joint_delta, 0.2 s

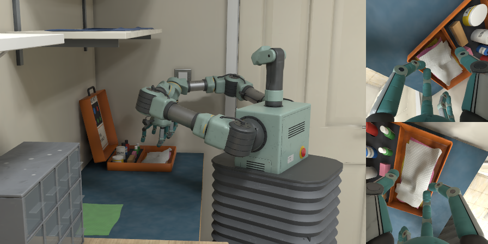R joints 107 24 -104 75 -116 100 -2, 632 -167 130, 20 -8 -98, -92 -36 -16, 47, tips 0 -71 147, 10 6 147, -10 5 146. L joints 105 8 -98 78 -113 97 61, 575 -21 130, 19 -5 -98, 92 36 16, 47, tips 0 70 147, 10 -6 147, -10 -5 147. Torso joints 312. Base. Camera -654 1503 643, 57 -79 -21, -81 -58 0

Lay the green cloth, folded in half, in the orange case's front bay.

R501478511512516539577501t500501500i500500500m500500500 L507541490515535516395501t500500500i500500500m500500500
